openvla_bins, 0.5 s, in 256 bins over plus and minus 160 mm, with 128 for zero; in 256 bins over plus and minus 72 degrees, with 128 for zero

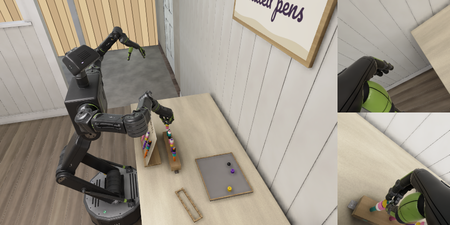R -12 59 1357, 5 78 62, 99 -11 6, 3, tips 14 37 124, 24 55 125, 6 54 125, -10 43 56, -22 42 51. L -242 -408 1653, 5 79 62, -96 21 -20, 96, tips 15 12 123, 21 -106 124, 4 -106 125, -13 -107 122, -28 -104 102. Base. Camera 1035, -5 -79 -62

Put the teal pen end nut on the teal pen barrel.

128 128 129 133 209 192 0 128 128 128 128 128 128 128 128 128 128 128 128 128 128 128 128 128 129 128 128 128 255 128 128 128 128 128 128 128 128 128 128 128 128 128 128 128 128 128 128
